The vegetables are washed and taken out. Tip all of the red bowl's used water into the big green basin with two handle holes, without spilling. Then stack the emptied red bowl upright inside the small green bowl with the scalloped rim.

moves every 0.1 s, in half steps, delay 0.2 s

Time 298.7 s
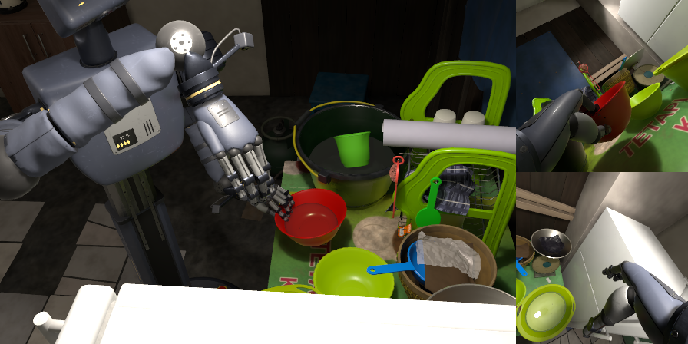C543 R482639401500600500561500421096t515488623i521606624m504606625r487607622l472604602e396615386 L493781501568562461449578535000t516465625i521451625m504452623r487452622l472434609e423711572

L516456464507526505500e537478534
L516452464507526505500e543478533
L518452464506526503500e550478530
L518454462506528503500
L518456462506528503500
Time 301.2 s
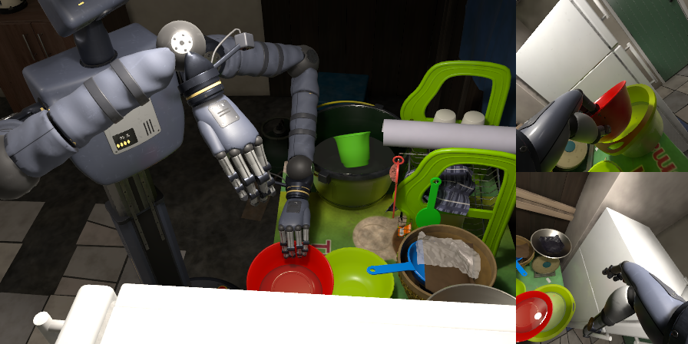C543 R482639400500600500561500421096t515488623i521606624m504606625r487607622l472604602e396615386 L494755446494587451521549585000t516465625i521451625m504452623r487452622l472434609e514687558

L498494500498502500500
hold
L498496500496500501500
hold
L500496500496500501500
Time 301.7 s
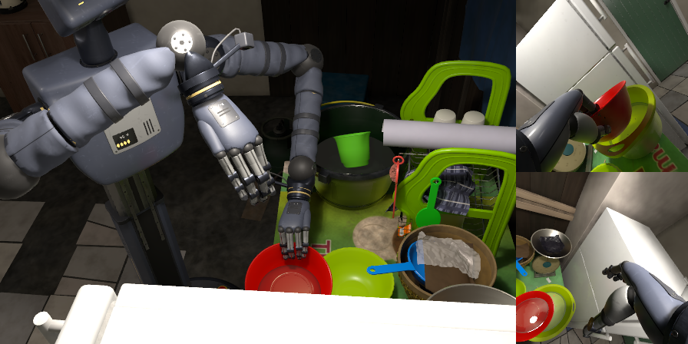C543 R482639401500600500561500421096t515488623i521606624m504606625r487607622l472604602e396615386 L494755446493587452522549585000t516465625i521451625m504452623r487452622l472434609e515685557

L500496500
hold
hold
L498492498500500500500
L499488496506500499500
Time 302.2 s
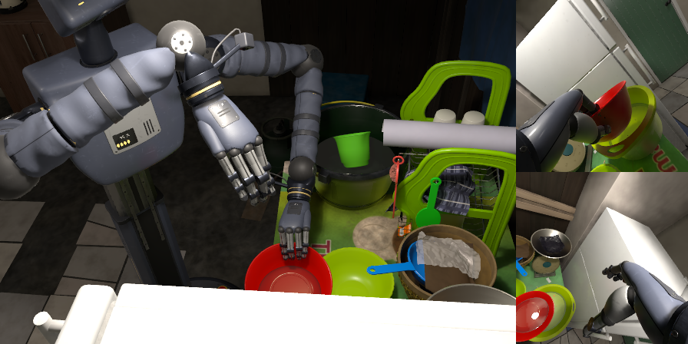C543 R482639400500600500561500421096t515488623i521606624m504606625r487607622l472604602e396615386 L494755446493587451521549584000t516465625i521451625m504452623r487452622l472434609e515686557

L499484492515500496500
L498480489521500495500
L498478488523500494500
L498480488521500493500
L496482487519500495500
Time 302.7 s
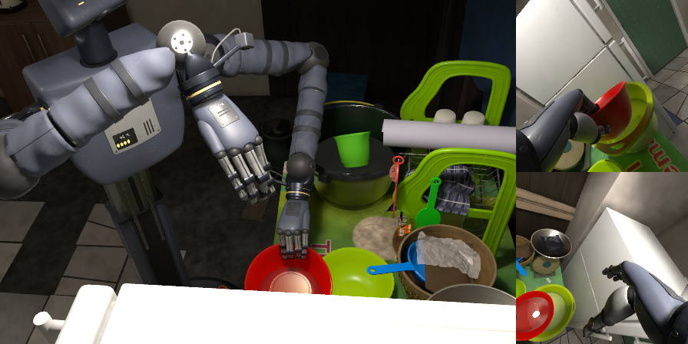C543 R482639400500600500561500421096t515488623i521606624m504606625r487607622l472604602e396615386 L494752444496594467523533592000t516465625i521451625m504452623r487452622l472434609e520681552

L496482489517500497500
L498482489515500496500
L496482487515500496500m501504498r502506497l501502500
L496480485515500496500
L497480483515500496500
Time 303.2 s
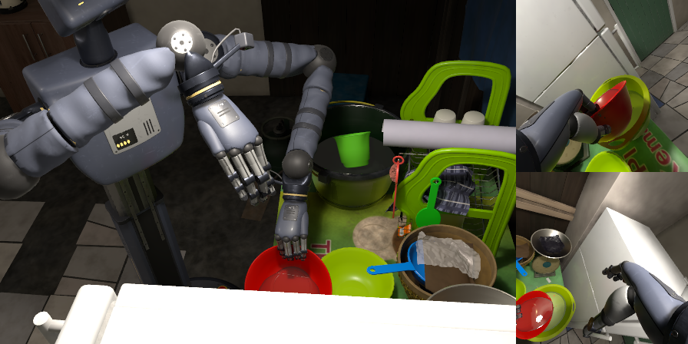C543 R482639401500600500561500421096t515488623i521606624m504606625r487607622l472604602e396615386 L493748441500599486524514596000t516465625i521451625m504452623r487452622l472435609e523680544

L497482483515500496500
L496484485515500496500
L494484485515500494500m500504497l501502500
L495482483515498494500
L497482481515498496500
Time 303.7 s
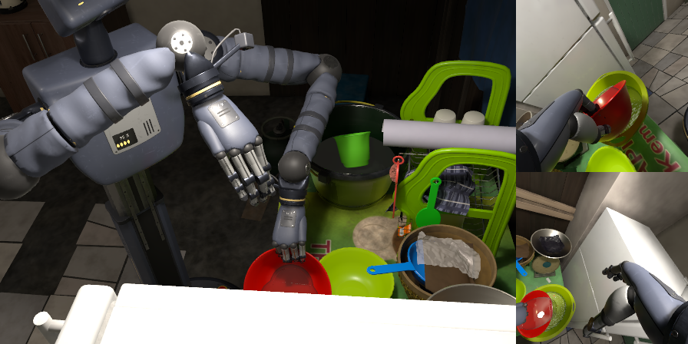C543 R482639400500600500561500421096t515488623i521606624m504606625r487607622l472604602e396615386 L493745437503600503524496597000t516465625i521451625m504452623r487451622l472436609e525682533

L497484481515500496500
L493484479517500497500l500502500
L493484479517500495500
L495484479515500494500
L495484481517500497500l501502499
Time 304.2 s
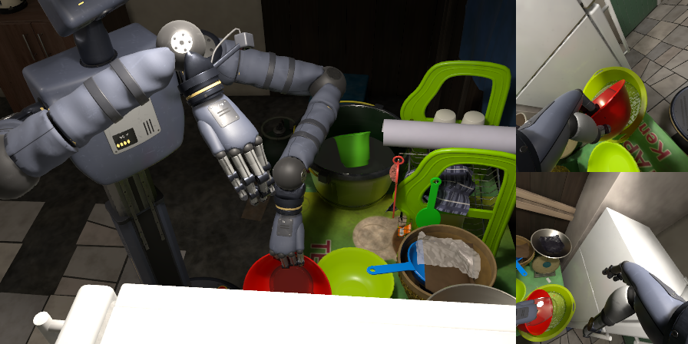C543 R482639400500600500561500421096t515488623i521606624m504606625r487607622l472604602e396615386 L492741433507598520523479595000t516464625i521451625m504452623r487452622l472439609e526683519

L495484479519500495500
L494486477519500495500
L492484472521500495500
L493484468523500494500
L492484460528500492500
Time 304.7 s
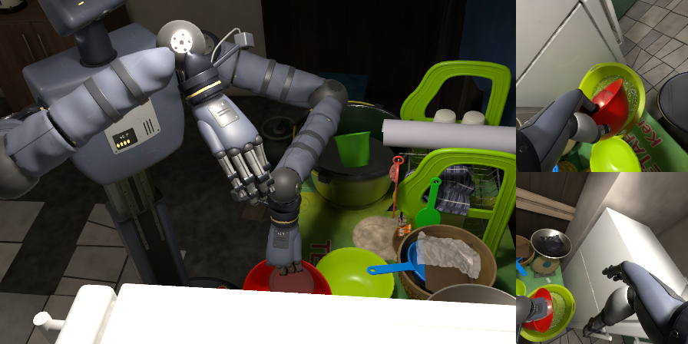C543 R482639401500600500561500421096t515488623i521606624m504606625r487607622l472604602e396615386 L491737427510592538522460589000t516463625i521450625m504452623r487452622l473441608e525682502

L489484454532500491500t503466484i497520490r501505498
L488482451534498491500
L488482449534498491500
L489484454534500491500
L490486460530500493500
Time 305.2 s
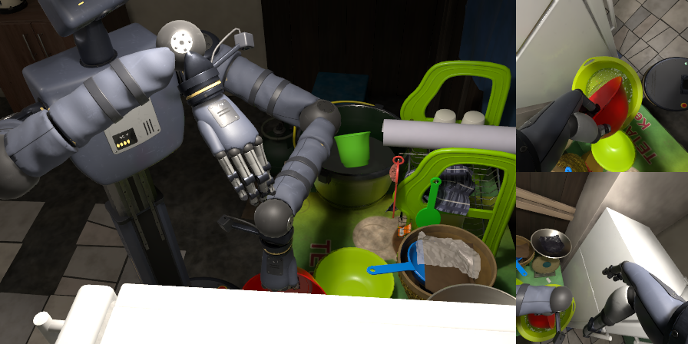C543 R482639400500600500561500421096t515488623i521606624m504606625r487607622l472604602e396615386 L489732415516575564517434573000t516463625i522451625m504452623r487452622l473441608e515677475

L493490470521500493500
L495494483513500496500
L497498493
hold
hold
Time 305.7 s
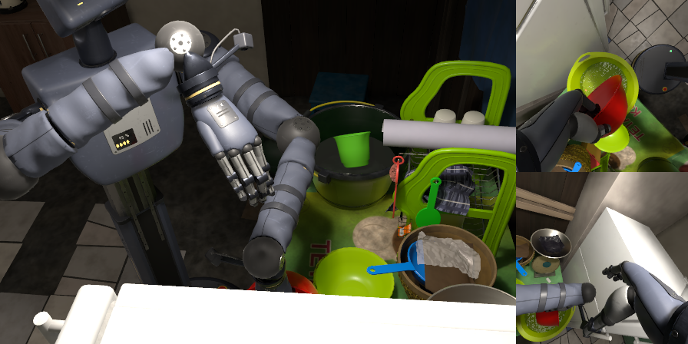C543 R481639400500600500561500421096t515488623i521606624m504606625r487607622l472604602e396615386 L487729409518561577514421559000t517463625i522451625m504452623r487452622l473441608e505674461

L502498500500500498500
L500498500
hold
hold
hold
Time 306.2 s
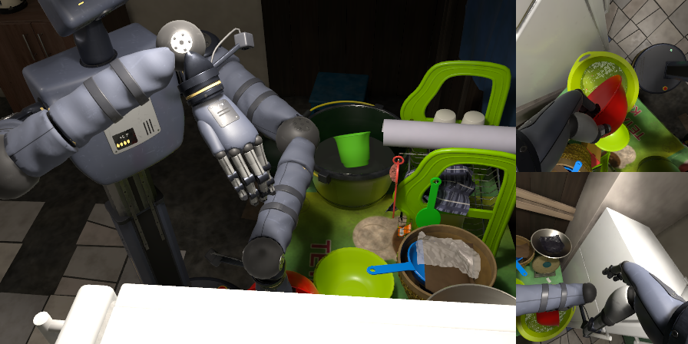C543 R482639400500600500561500421096t515488623i521606624m504606625r487607622l472604602e396615386 L487729409519561577513421559000t517463625i522451625m504452623r487452622l473441608e505674461

hold
L500500502
hold
L500500500i496521490r501505497
hold
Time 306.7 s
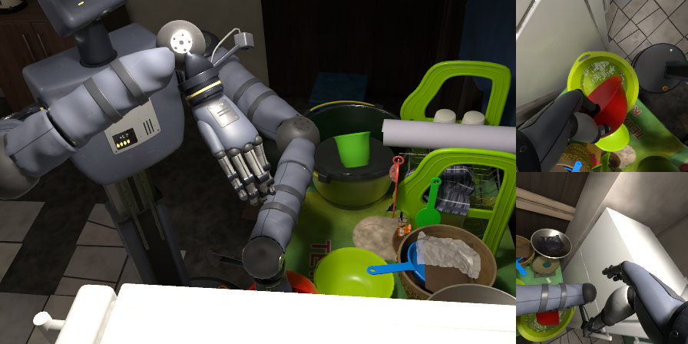C543 R482639401500600500561500421096t515488623i521606624m504606625r487607622l472604602e396615386 L487729409519561577513421559000t517463625i522451625m504452623r487452622l473441608e505674461

hold
hold
hold
hold
hold
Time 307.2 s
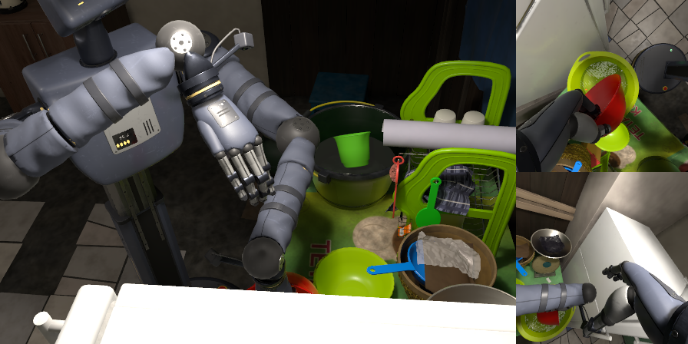C543 R482639401500600500561500421096t515488623i521606624m504606625r487607622l472604602e396615386 L487729409519561577513421559000t516464625i522451625m504452622r487453621l473441608e505674461

hold
hold
hold
Lm501503499r501503499
hold
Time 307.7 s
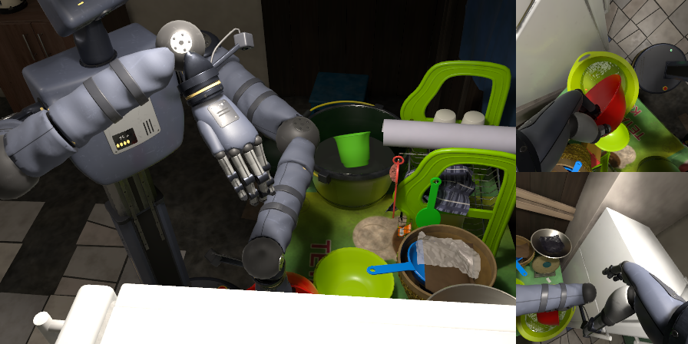C543 R482639400500600500561500421096t515488623i521606624m504606625r487607622l472604602e396615386 L487729409519561577513421559000t516464625i521451625m504452622r487453621l473441608e505674461

hold
hold
hold
hold
hold
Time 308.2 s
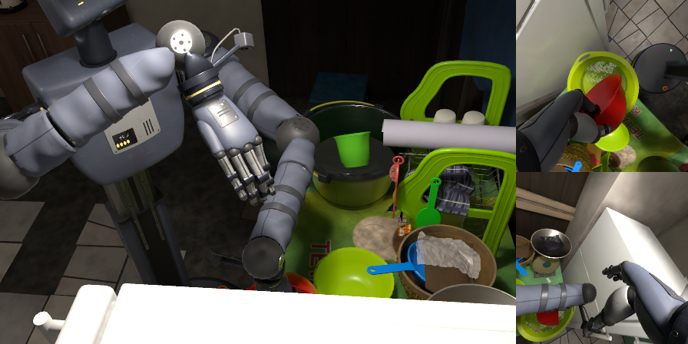C543 R482639400500600500561500421096t515488623i521606624m504606625r487607622l472604602e396615386 L487729409519561577513421559000t516464625i521451625m505452623r488453622l473441608e505674461

hold
hold
hold
hold
hold
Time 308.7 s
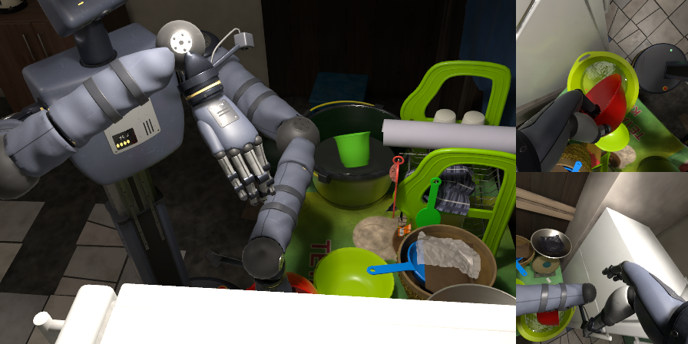C543 R482639400500600500561500421096t515488623i521606624m504606625r487607622l472604602e396615386 L487729409519561577513421559000t516464625i521451625m505452623r488453622l473441608e505674461

hold
hold
hold
hold
hold
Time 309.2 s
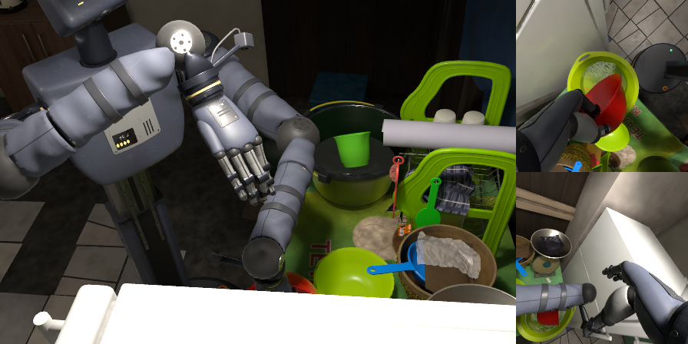C543 R482639400500600500561500421096t515488623i521606624m504606625r487607622l472604602e396615386 L487729409519561577513421559000t516464625i521451625m505452623r488453622l473441608e505674461

hold
hold
hold
hold
hold
